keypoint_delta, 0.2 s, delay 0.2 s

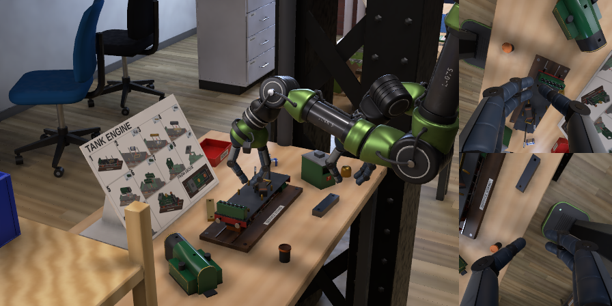R 279 720 1395, -2 98 17, 100 1 6, 30, tips 0 -24 145, 12 23 146, -12 23 146. L 36 714 1385, 0 100 0, -98 0 19, 7, tips 0 13 145, 12 -12 147, -12 -12 147. Base. Camera 1756, -1 42 91, 100 2 0

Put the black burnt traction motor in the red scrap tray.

R503499498495500501504500501t500500500i500501500m500500500 L503498498495501501504501500t500500500i500500500m500500500 B528500500
